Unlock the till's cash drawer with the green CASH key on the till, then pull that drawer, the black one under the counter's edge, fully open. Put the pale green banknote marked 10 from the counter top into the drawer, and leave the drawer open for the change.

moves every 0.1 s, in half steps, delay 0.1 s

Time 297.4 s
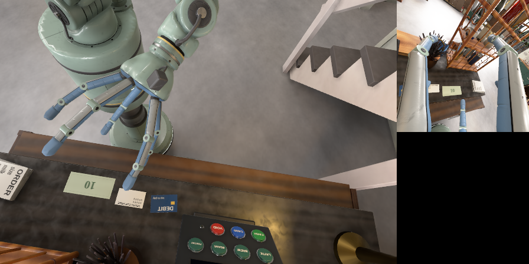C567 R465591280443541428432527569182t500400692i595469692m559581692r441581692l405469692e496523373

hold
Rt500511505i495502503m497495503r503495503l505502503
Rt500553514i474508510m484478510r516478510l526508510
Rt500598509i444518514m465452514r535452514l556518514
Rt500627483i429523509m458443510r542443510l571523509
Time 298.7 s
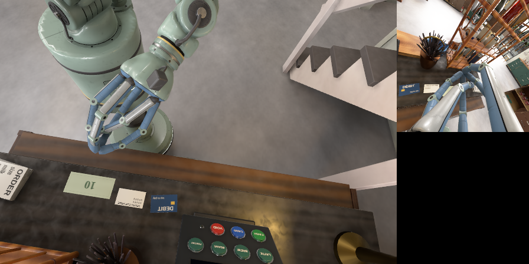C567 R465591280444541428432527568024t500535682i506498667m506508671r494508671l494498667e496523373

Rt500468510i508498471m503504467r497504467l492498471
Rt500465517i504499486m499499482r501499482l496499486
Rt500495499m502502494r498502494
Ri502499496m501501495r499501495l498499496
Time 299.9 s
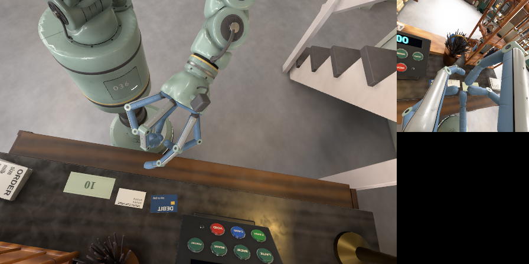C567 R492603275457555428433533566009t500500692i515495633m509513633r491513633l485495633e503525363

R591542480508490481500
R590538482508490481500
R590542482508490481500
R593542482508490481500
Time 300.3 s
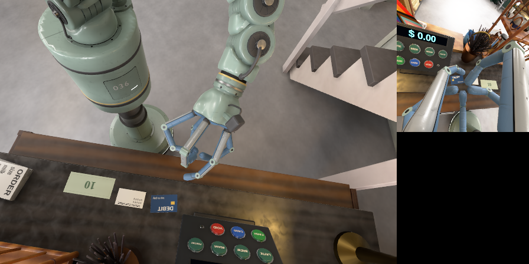C567 R512612271468564430434538565009t500500692i515495633m509513633r491513633l485495633e509529355

R592540483508490481500
R590542482508490481500
R591542480508490478500
R591542480508488478500
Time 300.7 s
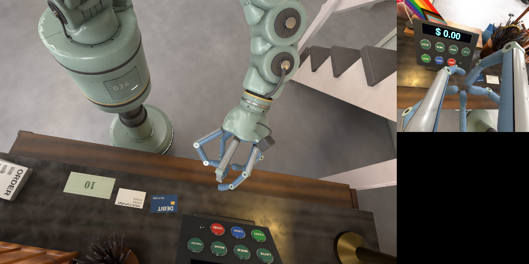C567 R532622267481571433435542564009t500500692i515495633m509513633r491513633l485495633e514535347

R593540482506488480500
R590544482508490481500
R590544479508490481500
R585548476508490481500
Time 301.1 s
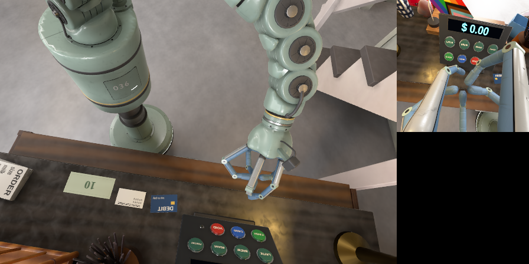C567 R552631263495577436437547562009t500500692i515495633m509513633r491513633l485495633e519545339

R565550462506490480500
R533558445507490483500
R507552444505492486500
R499540456
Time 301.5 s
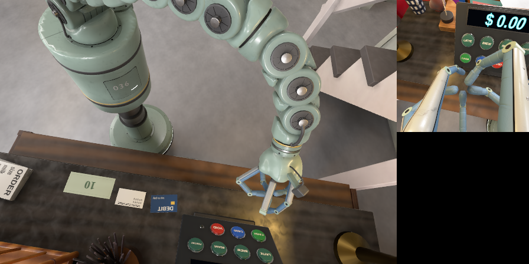C567 R562642253506580440440551562009t500500692i515495633m509513633r491513633l485495633e519555327

R498522474499496494500
R498508489
hold
hold
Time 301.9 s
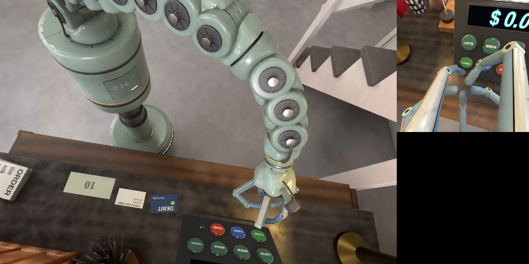C567 R561645249509580440440552560009t500500692i515495633m509513633r491513633l485495633e518557325

R499502497
R496516488
R494532477
R492540470
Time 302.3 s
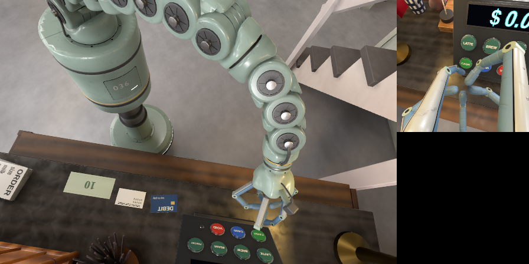C567 R561648247509580440440552560009t500500692i515495633m509513633r491513633l485495633e518560323

R492538470
R494528477
R497518483
R498512489
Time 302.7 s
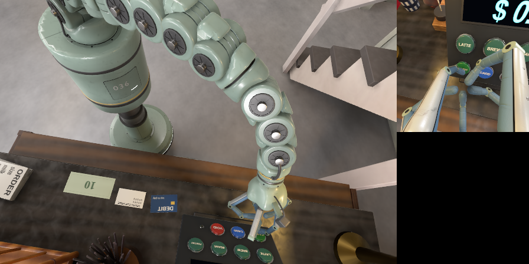C567 R560654242509580440440552560009t500501691i515495633m509513633r491513633l485495633e517567318

R498512489
hold
hold
R496508495t500497502
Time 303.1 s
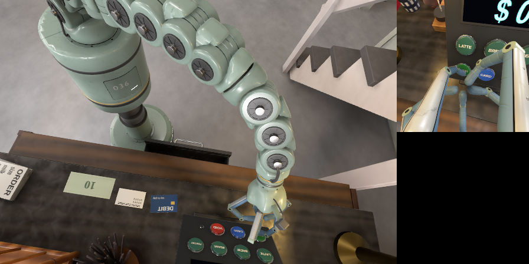C567 R560655241510579440440553560010t500502690i515495633m509513633r491513633l485495633e517568318

hold
Rt500496503
hold
Rt500495504
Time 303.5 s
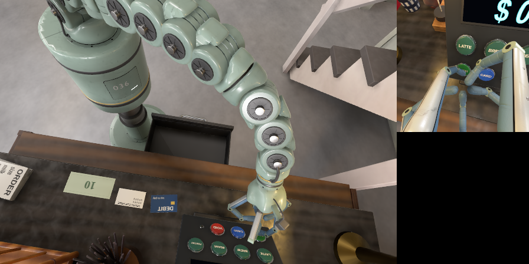C567 R560655241510579440440553560010t500502690i515495633m509513633r491513633l485495633e517568318

hold
R497506498t500494504
R498492513
R501478534501502498500t500494503
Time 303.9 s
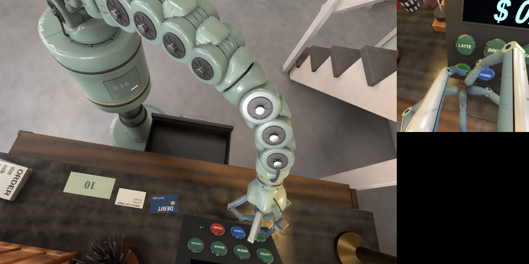C567 R560654242509580440440552560009t500499693i515495633m509513633r491513633l485495633e517566319

R496470565501508496500t500498501
R486470590501516491500t500503498
R469486600502524487500
R458502600503530485500
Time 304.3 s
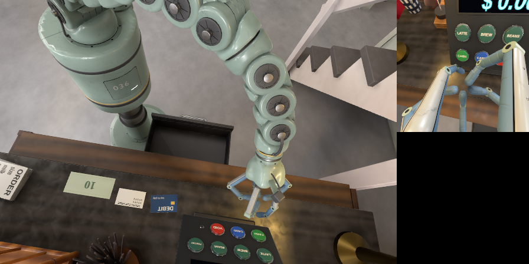C567 R557649259509579439450557566010t500499692i515495633m509513633r491513633l485495633e517554332

R453514599504534483500t500501499
R452520601504536483500
R453520599503534482500
R455522600503534482500
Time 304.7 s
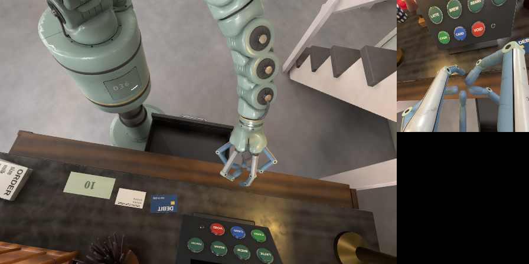C567 R547653280505578438475561575009t500500691i515495633m509513633r491513633l485495633e518551352

R453526599503534482500
R453528599504534483500
R456532599504534483500
R455534597504534483500
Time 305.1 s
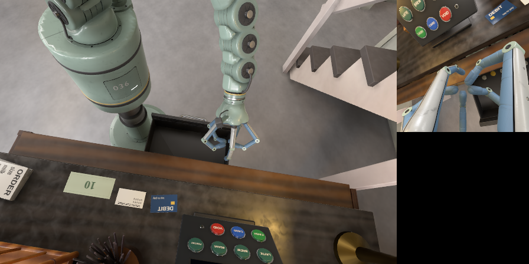C567 R537659301501578438503562578009t500500691i515495633m509513633r491513633l485495633e517554373

R457536597503534482500
R456538596501534484500
R458542595503532485500
R458544595504532483500
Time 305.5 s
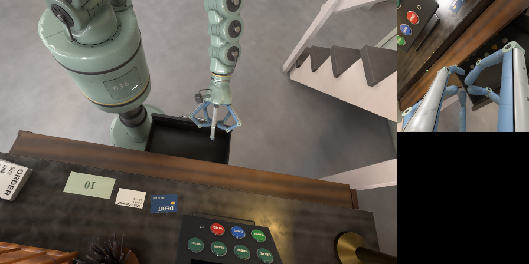C567 R528667321498579438529560575009t500500691i515495633m509513633r491513633l485495633e515560394

R457546594504532483500
R457548594504532483500
R460552594503532485500
R460556589503530485500
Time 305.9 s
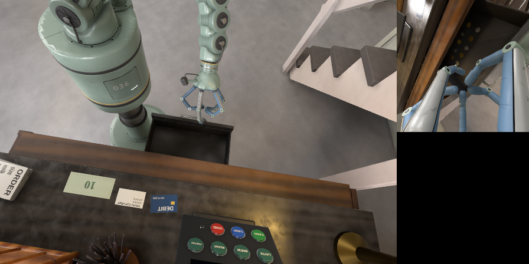C567 R518677341494579440553554566009t500500691i515495633m509513633r491513633l485495633e510568411

R467566577504526488500
R472572561504520491500e495554528
R486566534503512495500e505546503
R495550511e509534487
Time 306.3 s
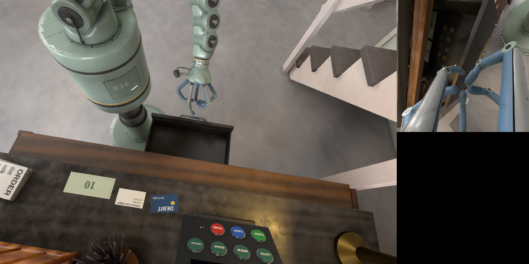C567 R513691354492580441565549558009t500500691i515495633m509513633r491513633l485495633e508580419

R497528501e509518487
Re506504495
hold
hold
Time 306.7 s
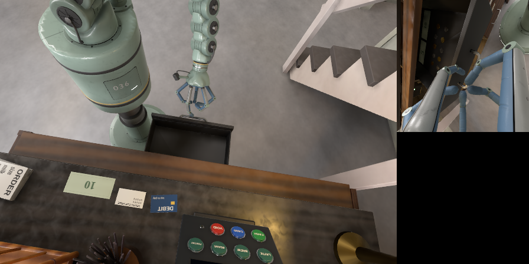C567 R513694354492581442566549558009t500500691i515495633m509513633r491513633l485495633e509582417

R502518497
R503538495e510528475
R502548494e513538467
R499548497e510536468
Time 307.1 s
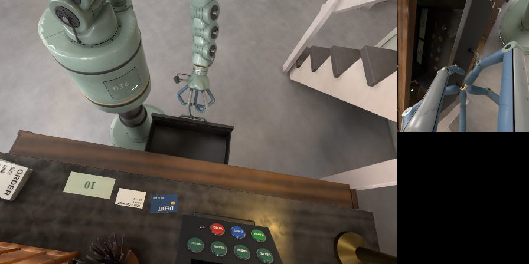C567 R513701353491581441565549558009t500500691i515495633m509513633r491513633l485495633e511587413

R502542504e510532475
R501536513e510528485
R505520535e510514514
R507508556e510502541
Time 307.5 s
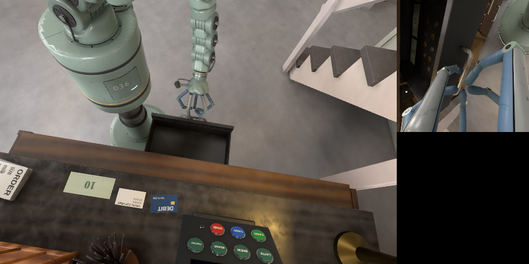C567 R514708356491581441566549558011t500497693i515495633m509513633r491513633l485495633e513593410

R508502569e508498552
R508500569t500504499e501496547
R508500559t500505498
R506500548
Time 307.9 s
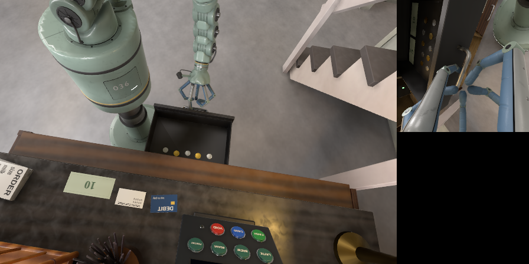C567 R516708370492581442565549558010t500498692i515495633m509513633r491513633l485495633e514593420

R504500532t500504498
R504500522t500504499
R505500518t500503499
R503500517
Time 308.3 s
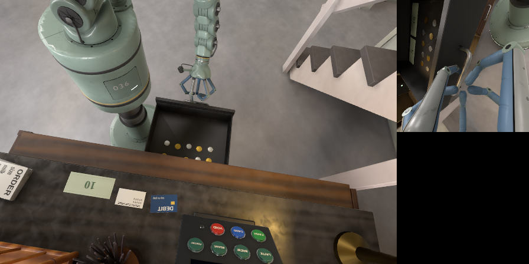C567 R516708375492581442565549558009t500499692i515495633m509513633r491513633l485495633e513593423

R502500511
R502500508t500506497
Rt500508496
Rt500509496
R499500504t500510495
R498500499
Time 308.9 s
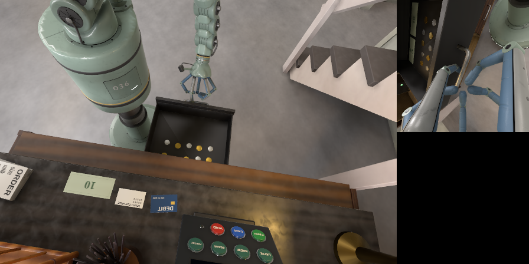C567 R516708376492581442565549558011t500497693i515495633m509513633r491513633l485495633e513593423

R498500492t500510495
R499500487t500509496
R499500487
R500498490t500503498
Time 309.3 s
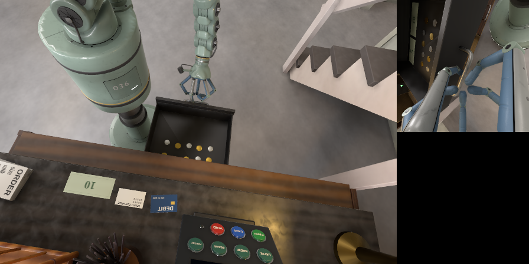C567 R516708373492581442565548558013t500506689i515495633m509513633r491513633l485495633e513593422

R501498496t500498501
Rt500494503
Rt500494503
Rt500496502
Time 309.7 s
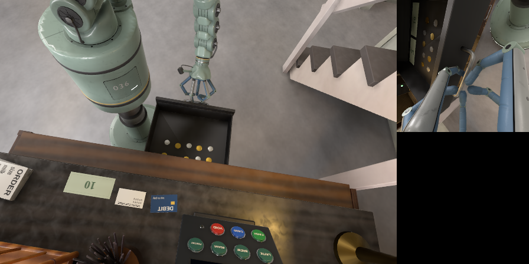C567 R516708373492581442565548558010t500502691i515495633m509513633r491513633l485495633e514593421

R500494500
R500484500e499482502
R500470500e500470500
R500460500e499460502
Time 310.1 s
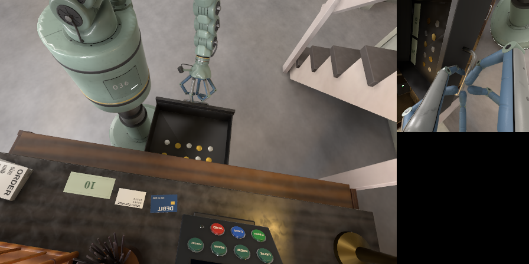C567 R516704373492581442566548558009t500500692i515495633m509513633r491513633l485495633e513589422

R500454500e497454505
R498456499e497456505
R498464499e500464500
R498466499e500466500
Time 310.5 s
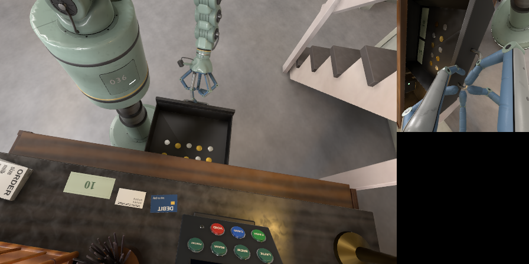C567 R516695373492581442566548558009t500500692i515495633m509513633r491513633l485495633e513580423

R500468500e500468500
R500470500e500470500
R498472499e501472498
R498470499e500468500
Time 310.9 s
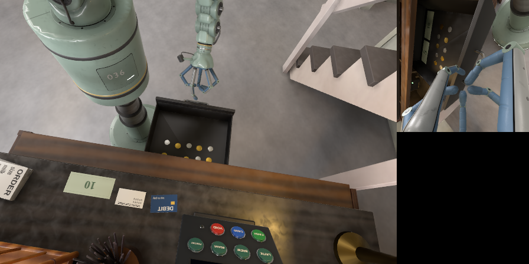C567 R516688373492581442565548558009t500500692i515495633m509513633r491513633l485495633e513573423

R500470500e500468500
R500470500e501470498
R500468500e499468497
R500466500e498466499
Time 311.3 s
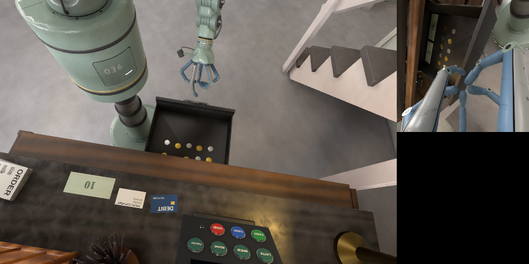C567 R516681373492581442565548558009t500500692i515495633m509513633r491513633l485495633e513566422

R500466500e500466500
R500468500e500466500
R500466500e500466500
R500466500e500466500
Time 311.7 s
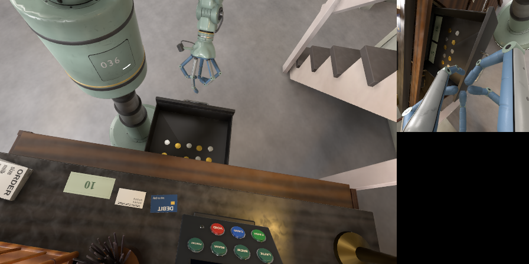C567 R516674373492581442565548558009t500500692i515495633m509513633r491513633l485495633e513559423

R500468500e501468498
R500468500e501468498
R500466500e500466500
R500470500e501470498
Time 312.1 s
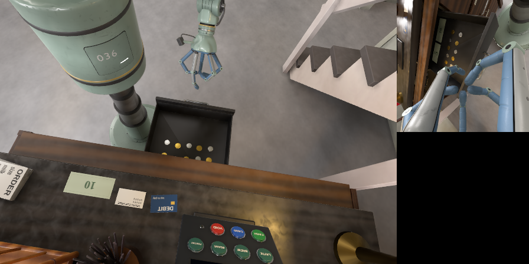C567 R516667373492581442565548558009t500500692i515495633m509513633r491513633l485495633e513552422

R500482500e503480492
hold
hold
hold
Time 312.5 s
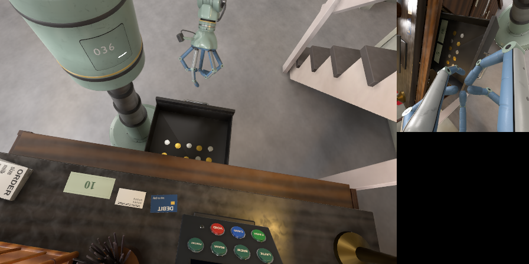C567 R516665373492581442565549558009t500500692i515495633m509513633r491513633l485495633e513550421

hold
hold
Rt500497501i501500504m500500503r500500503l499500504
Rt500477506i516495529m505507524r495507524l484495529
Rt500442509i560480551m522530551r478530551l440480551
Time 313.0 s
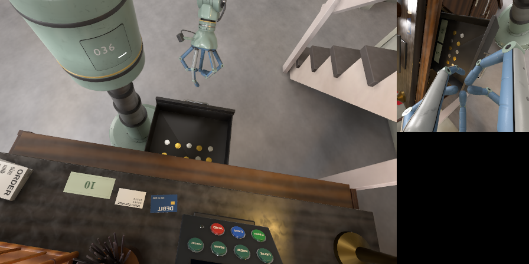C567 R516665373492581442565548558011t500498692i516495636m510513636r490513636l484495636e513549421

Rt500427504i605466533m541556551r459556551l395466533
Rt500434495i598468502m538553530r462553530l402468502
Rt500456491
Rm511515499r489515499
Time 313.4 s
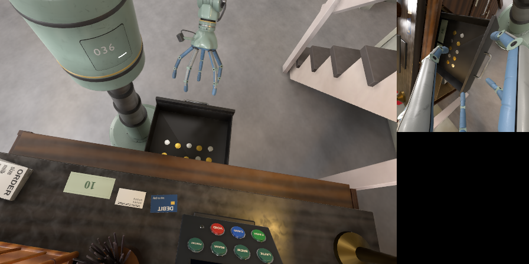C567 R516665373492581442565548558163t500414697i626459675m552572692r448572692l374459675e513549421

Rt500491496i507498494m505507499r495507499l493498494
Rt500498499i505498496l495498496
hold
R494498491502498501500t500515500m497495500r503495500
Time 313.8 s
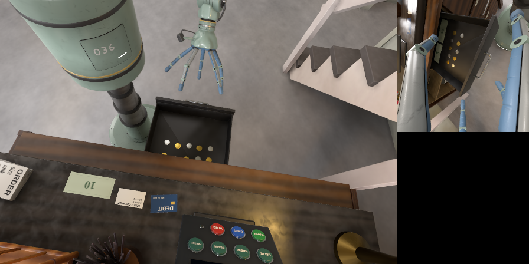C567 R516665373492581442565548558182t500399691i638455666m559581691r441581691l362455666e513549421

R483496471505496503500t500514500m493491500r507491500
R470492448508496506500t500510500m493491500r507491500
R458488427510494510500t500505500m493491500r507491500
R449488416512490511500t500504500m493491500r507491500
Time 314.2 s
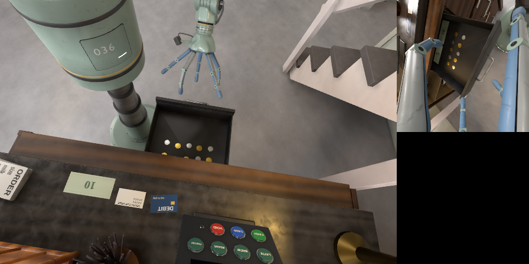C567 R512664365491583445562548562163t500413692i638455666m552571692r448571692l362455666e513547417

R448486410515490510500t500504500m493491500r507491500
R443486410515490510500t500505500m493491500r507491500
R440490410515490510500t500507500m493491500r507491500
R440490410515490510500t500508500m493491500r507491500
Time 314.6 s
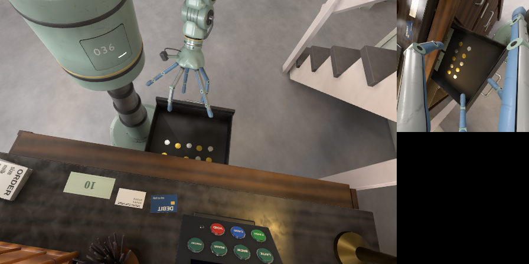C567 R499661346488588454553545572138t500421692i638455666m543559692r457559692l362455666e513545402

R442490411513488509500t500508500m493491500r507491500
R439490412512488508500t500508500m493491500r507491500
R435490414513488506500t500508500m493490500r507490500e478504409
R431490416513488506500t500509500m493490500r507490500e478502398
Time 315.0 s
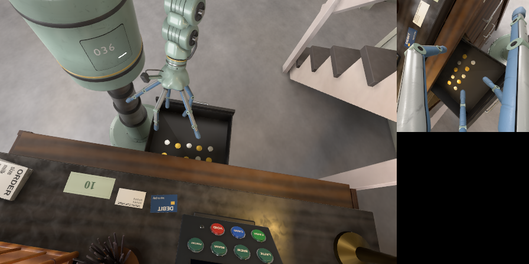C567 R486660328486591462544540580112t500431692i638455666m535548692r465548692l362455666e509545383

R435492418511488505500t500509500m493490500r507490500e476498394
R431492423509486504500t500510500m497496500r503496500e471498390
R426490424509486501500t500509500m497496500r503496500e461496395
R420488425507484500500t500510500m499498500r501498500e451496398
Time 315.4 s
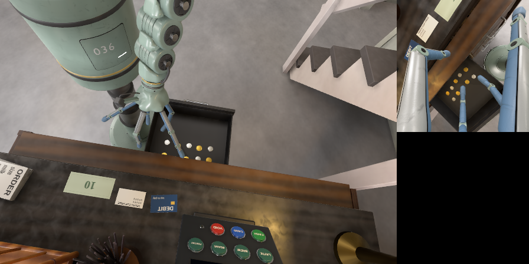C567 R471658312486594469534534588088t500444692i638455666m528538692r472538692l362455666e502544358

R416486432504484501500t500503499m498497499r502497499e445496404
R414484441503484499500t500517497i497501502m491487497r509487497l503501502e440494410
R411484446499482497500t500504500i500500499m500501500r500501500l500500499e433496415
R409488449498482496500t500502501i501500499m501501501r499501501l499500499e423500418
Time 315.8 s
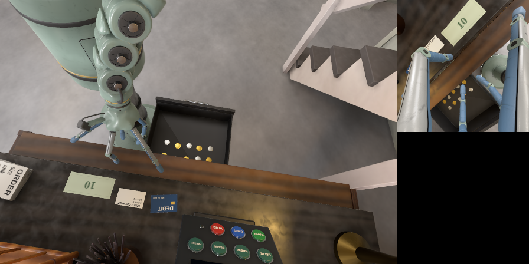C567 R453655298490595472524530592065t500458690i636456667m522530690r478530690l364456668e489542337

R408496454494482498500m505507501r495507501e420506423
R419518459488484499500m502503500r498503500e422528434
R437548464483490500500e434552452
R459564472480496501500e450564468
